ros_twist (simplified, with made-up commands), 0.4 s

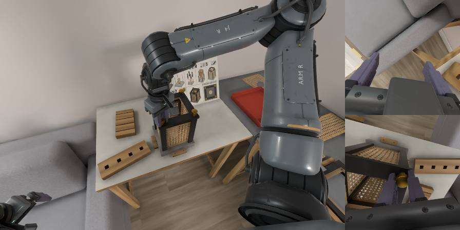R 390 -352 266, 0 0 -100, 32 95 0, 24. L 638 95 127, 25 -7 -96, 0 -100 7, 94. Base. Head -63 48. Camera 196 -70 685, 30 -59 -75, -89 -46 0

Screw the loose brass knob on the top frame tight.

right_twist: {linear: {x: 0.000, y: 0.000, z: -0.001}, angular: {x: 0.00, y: 0.00, z: -0.09}}
right_gripper: {position: 0.039}
left_twist: {linear: {x: 0.000, y: 0.000, z: 0.000}, angular: {x: 0.00, y: 0.00, z: 0.00}}
left_gripper: {position: 0.094}
cmd_vel: {linear: {x: 0.000, y: 0.000}, angular: {z: 0.000}}
head: {pan: 0.00, tilt: 0.00}
